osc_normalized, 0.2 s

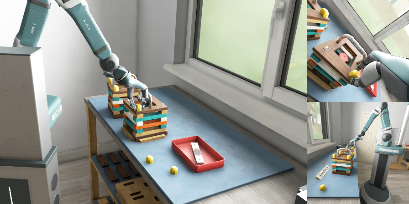R 213 -406 174, -9 -10 -99, 47 -88 5, 12, tips 13 26 125, 15 63 126, 6 44 73. Base. Camera -1035 -507 714, 92 3 -38, 4 -100 3

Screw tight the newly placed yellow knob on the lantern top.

[-0.008, -0.001, -0.001, 0.106, -0.412, -0.539, 1.00, -0.004, -0.026, 0.011, -0.005, 0.037, 0.017, 0.000, 0.000, 0.006, 0.000, 0.000, 0.000]
